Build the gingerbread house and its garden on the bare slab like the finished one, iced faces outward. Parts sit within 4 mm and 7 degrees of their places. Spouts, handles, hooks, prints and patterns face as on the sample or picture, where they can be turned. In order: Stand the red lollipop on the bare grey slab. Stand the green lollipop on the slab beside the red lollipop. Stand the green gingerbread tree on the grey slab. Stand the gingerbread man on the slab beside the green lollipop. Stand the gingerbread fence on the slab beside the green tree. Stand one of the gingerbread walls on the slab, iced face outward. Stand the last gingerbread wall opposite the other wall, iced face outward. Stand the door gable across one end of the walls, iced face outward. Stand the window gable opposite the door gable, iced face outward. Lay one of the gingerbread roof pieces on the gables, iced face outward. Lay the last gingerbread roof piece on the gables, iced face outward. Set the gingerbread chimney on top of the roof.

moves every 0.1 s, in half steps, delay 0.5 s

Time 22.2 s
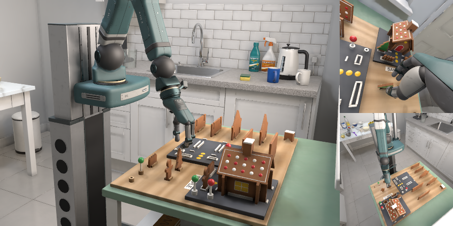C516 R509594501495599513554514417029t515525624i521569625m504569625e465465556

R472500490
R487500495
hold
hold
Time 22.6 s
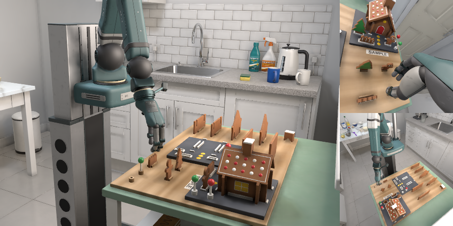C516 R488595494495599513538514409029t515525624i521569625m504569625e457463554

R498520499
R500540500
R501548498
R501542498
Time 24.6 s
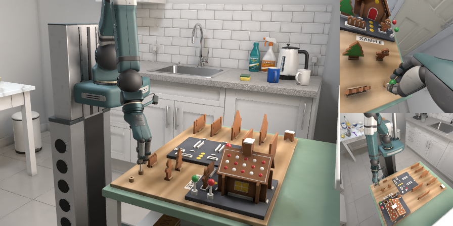C516 R481604491495599513533514407013t515532625i522559626m504561625e458468545

Rt500507498i500497499m500501499
Rt500505499m501498499
Rt500504499
hold
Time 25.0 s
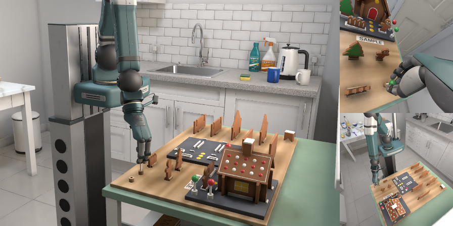C516 R481604491495599513533514407013t515529625i521559625m504556626e458468545

hold
R500486500
R504472499
R527462501500494500500
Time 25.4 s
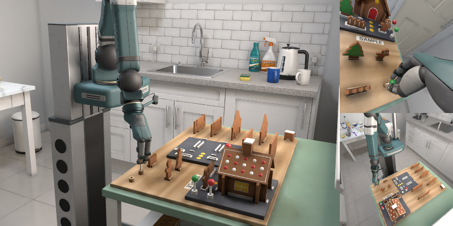C516 R481604491495599513533514407012t515532624i521559625m504559625e458468545

R555460500501488498500
R589466499501482498500
R612474500501478498500
R623482504501476498500
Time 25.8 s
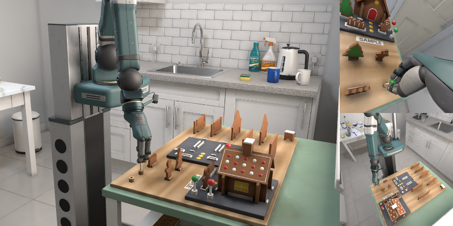C516 R481603491495599513533514407012t515532624i522559625m505559625e458468546

R628482510501474498500m500497499
R626482520500474500500t501505499
R624482532500472500500i499497499
R622482544500472500500
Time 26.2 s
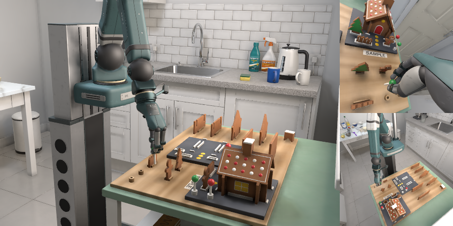C516 R494595491495599513542514410012t515532624i522559625m505559625e459465551

R617486555500472500500
R605500557498474499500
R591516555498476499500
R559530537500484500500
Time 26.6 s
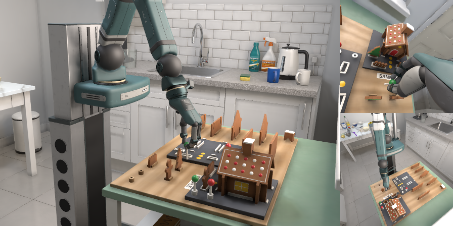C516 R519591493492599512558514420011t515532624i521559625m504558625e468467553

R530534519500492500500
R510522508t500505499
Rt499504499i500498500m500498499
R501502503
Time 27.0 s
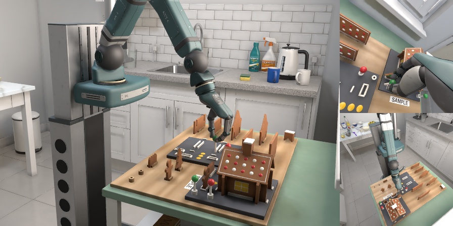C516 R541590504490599510573514433011t516532624i521559625m504558625e477469556

hold
Rt500504499i500497499
R499506502
R499514504
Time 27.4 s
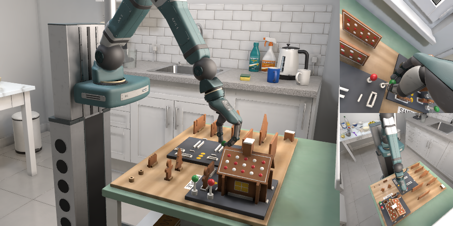C516 R547595507489599509576514437012t516532625i521559625m504558625e483473555

R499516504
R500512500
R498508499
R500506500
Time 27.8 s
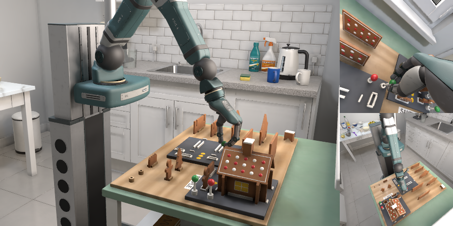C516 R547596507489599509576514437012t515532625i521559625m504558625e483473555

R500504500
R500504500
Rt500506498
hold
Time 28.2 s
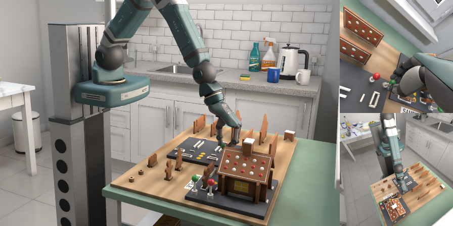C516 R547598508489599509576514437012t515532625i521558625m504558625e484474554

R500502500
R500490500
R500480500
R500482500t500505499
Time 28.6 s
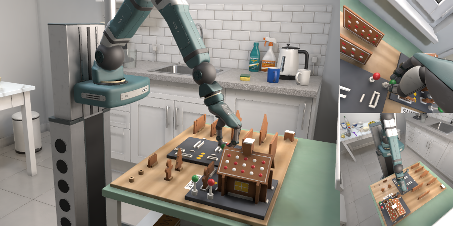C516 R547599508489599509576514437012t515531625i521558625m504558625e485475554

Rt500504499
hold
hold
R501506496
R502512494
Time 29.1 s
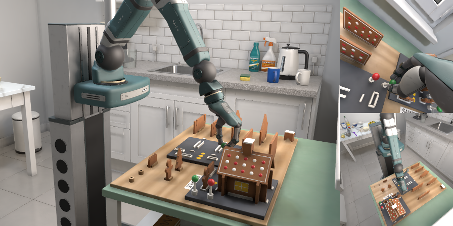C516 R547597508489599509576514437011t515532624i521558625m504558625e484474555

R501514496
R501510498
R500508500
R500506500
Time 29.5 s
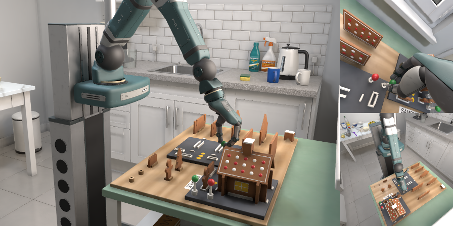C516 R547596508489599509576514437012t515532624i521558625m504558625e483473555

R500504500
hold
hold
R500506500
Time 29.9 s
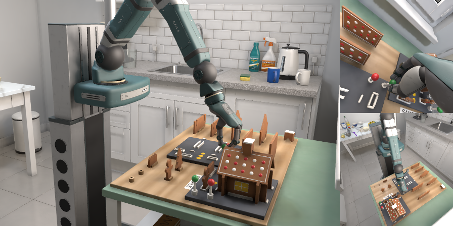C516 R547598507489599509576514437012t515532624i521558625m504558625e485475554

R500510500
R502510501499496502500
R502508501497492503500
R502504501
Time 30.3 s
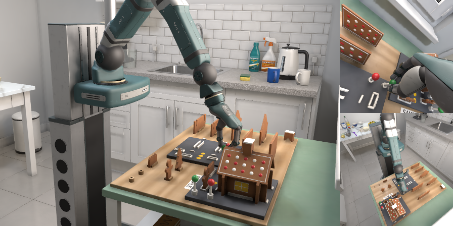C516 R547599507489599509576514437012t515532624i521558625m504558625e485475553

hold
hold
hold
Rt500502500i500499500m500499500
